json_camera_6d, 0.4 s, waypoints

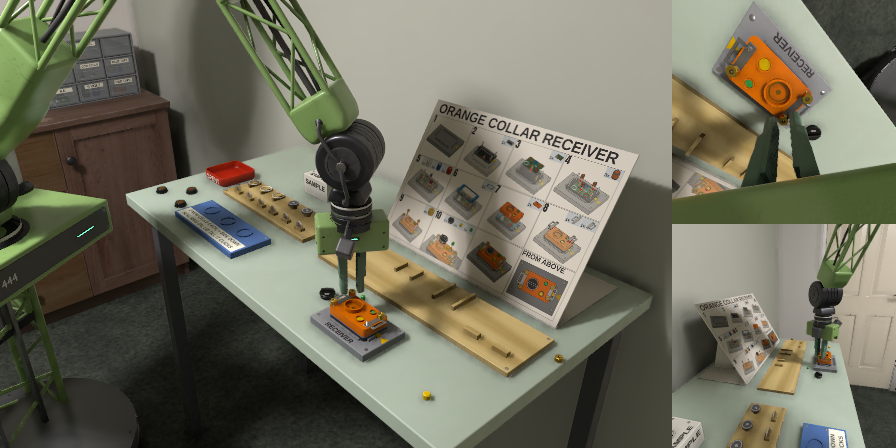R 26 113 968, 2 89 46, -99 7 -10, 16. Camera 1410, -1 -89 -46
{"arm": {"position": [0.026, 0.113, 0.968], "rotation": [0.122, 0.454, -0.883, -0.992, 0.070, -0.101], "gripper": 0.016}}

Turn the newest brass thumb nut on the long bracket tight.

{"arm": {"position": [0.026, 0.113, 0.968], "rotation": [0.703, 0.319, -0.636, -0.711, 0.332, -0.619], "gripper": 0.016}}
